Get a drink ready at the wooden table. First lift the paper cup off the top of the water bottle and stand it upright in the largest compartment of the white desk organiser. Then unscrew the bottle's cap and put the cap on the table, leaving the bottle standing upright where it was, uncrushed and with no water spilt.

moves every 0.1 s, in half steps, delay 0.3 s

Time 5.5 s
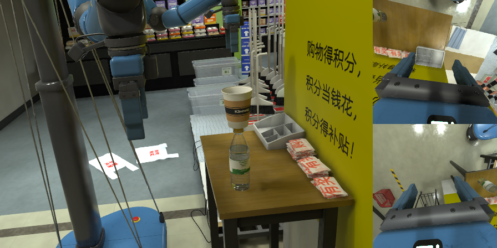C521 R473557394500600500494500600094e443513467 L539556587500600500494500600094e470522617

hold
R500502500 L500502500
R500510500e500512500 L500512500e500512500
R500522500e500526500 L499524501e500526500
R500534500e500538500 L499534501e500538500
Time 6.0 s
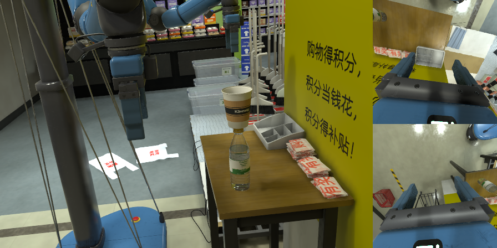C521 R473557394500600500494500600094e443513467 L539556587500600500494500600094e470522617

R500544500e500542500 L500542500e500542500
R500552500e499544501 L500552500e497544500
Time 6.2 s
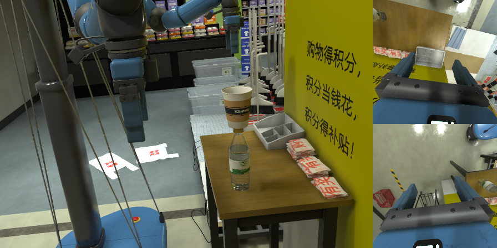C521 R473559394500600500494500600094e443513467 L539558587500600500494500600094e470523617

R500550500e499542501 L500550500e497542500
R499542501e500542500 L500544500e500540500
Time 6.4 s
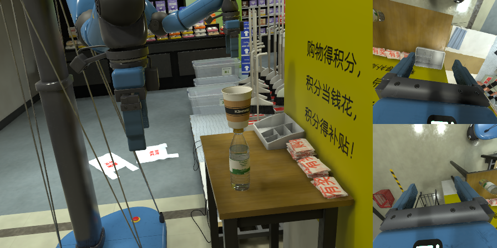C521 R473563394500600500494500600094e443518467 L539562587500600500494500600094e470527617

R499538501e500542500 L500540500e500540500
R500540500e500542500 L499538501e500542500
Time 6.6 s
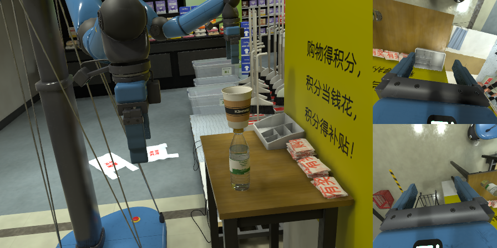C521 R473569394500600500494500600094e442522467 L539569587500600500494500600094e469532617

R500542500e500542500 L499540501e500542500
R500538500e500542500 L500538500e500540500
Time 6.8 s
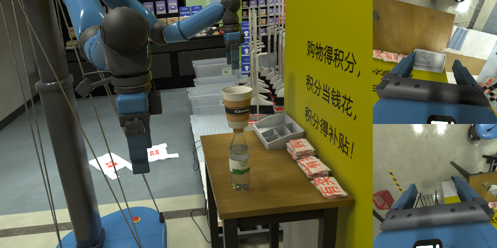C521 R473574394500600500494500600094e442527467 L539573587500600500494500600094e469537617

R500540500e500542500 L500540500e500540500
R500542500e500542500 L500542500e500542500
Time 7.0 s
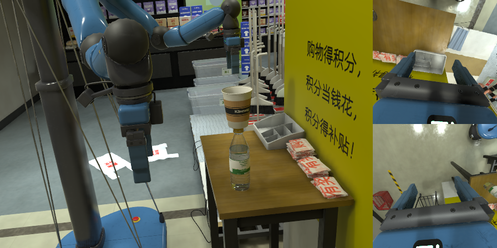C521 R473579394500600500494500600094e442532467 L539578587500600500494500600094e469542617

R499540501e500542500 L500542500e500542500
R499538501e500542500 L500540500e500542500
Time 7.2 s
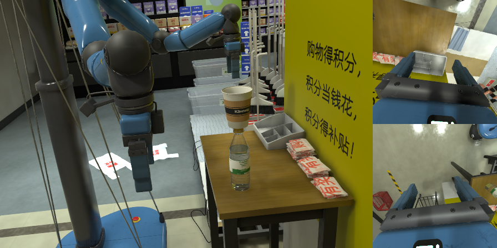C521 R473583394500600500494500600094e442536467 L539582587500600500494500600094e469546618

R500540500e500542500 L500538500e500542500
R500542500e500542500 L497540500e500544500
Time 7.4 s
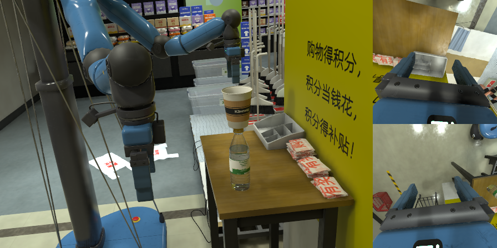C521 R473588394500600500494500600094e442541467 L539587587500600500494500600094e469551618

R500542500e500542500 L500542500e500542500
R500536500e500542500 L500538500e500540500
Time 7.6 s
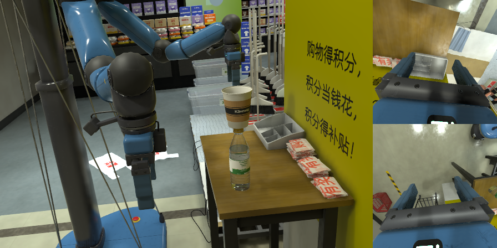C521 R473592395500600500494500600094e442545467 L539592587500600500494500600094e469555617

R499526501e501538499 L500526500e503536500
R500514500e501522499 L499514501e501522499
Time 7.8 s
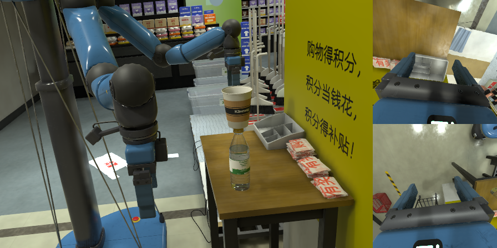C521 R473597394500600500494500600094e442550467 L539596587500600500494500600094e469560617

R500504500 L499504501
hold
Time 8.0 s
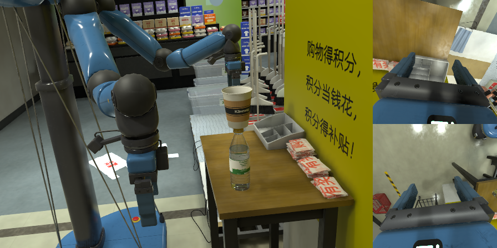C521 R473601394500600500494500600094e442555467 L539600587500600500494500600094e469565617

hold
hold
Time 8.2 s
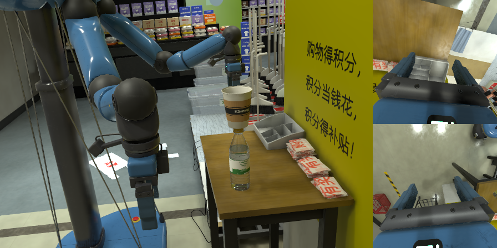C521 R473602394500600500494500600094e443558467 L539601587500600500494500600094e470568617

hold
L502502486497504494500
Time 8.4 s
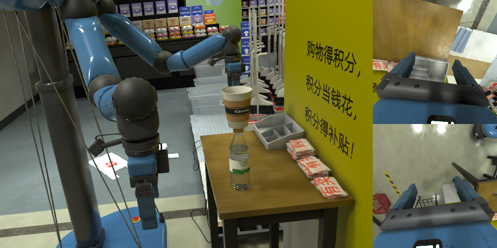C521 R473602394500600500494500600094e443558467 L539601587500600500494500600094e470567617

L505502469495510487500
L506502453492516482500
L507500440489520476500
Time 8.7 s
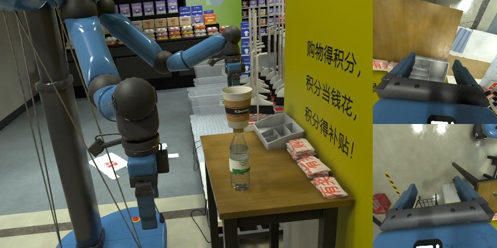C521 R473602395500600500494500600094e443558467 L539601587500600500494500600094e470567617

L505498433488522475500
L502496431489522473500
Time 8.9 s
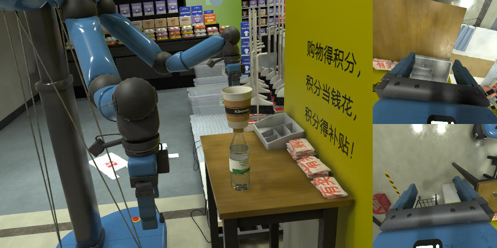C521 R473602395500600500494500600094e443558467 L540602584504600498497502600094e468568616

L501492432488522472500
L498490432486522474500
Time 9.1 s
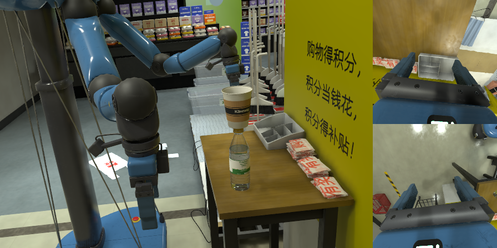C521 R473602395500600500494500600094e443558467 L541602577513599494505506600094e466570615

L495486432486520474500
L489482432488520472500
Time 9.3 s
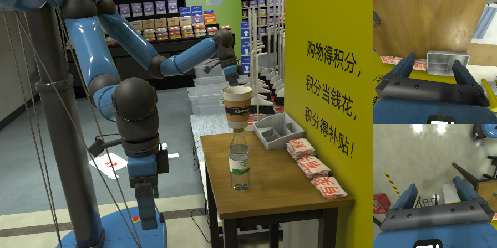C521 R473602394500600500494500600094e443558467 L541601570522597488514509599094e463572613

L487478433488522472500
L484476433486522474500
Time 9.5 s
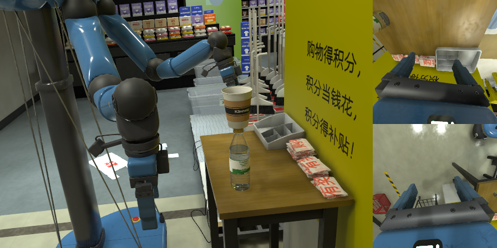C521 R473602394500600500494500600094e443558467 L541600562530594482524511596094e460574612

L482474434486520474500
L478470436486520474500
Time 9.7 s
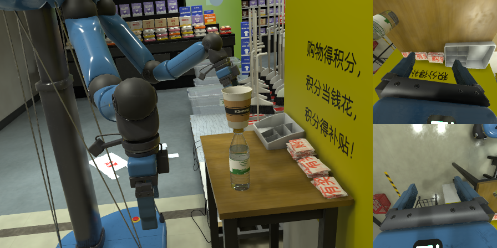C521 R473602395500600500494500600094e443558467 L540598555538589475532513594094e456576611

L474466437488520472500
L470464439488520472500
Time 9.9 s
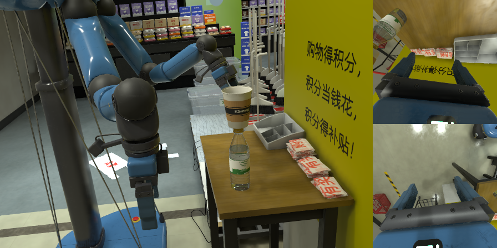C521 R473602394500600500494500600094e443558467 L538596547544583467542513590094e453578610

L466460440485518472500
L461460445485518472500
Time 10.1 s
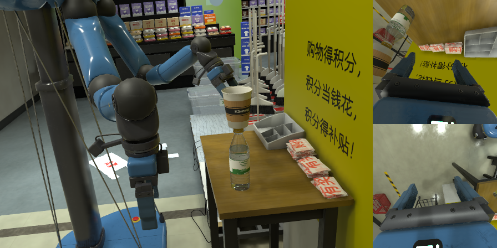C521 R473602394500600500494500600094e443558467 L536592540550577460550513586094e450580609

L459456448485518472500
L457454449485518472500
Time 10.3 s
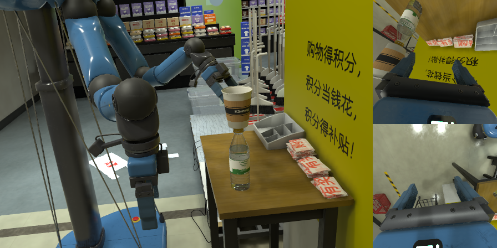C521 R473602394500600500494500600094e443558467 L533588533554569453557511581094e447581609

L453450451485518472500
L452452455484516474500
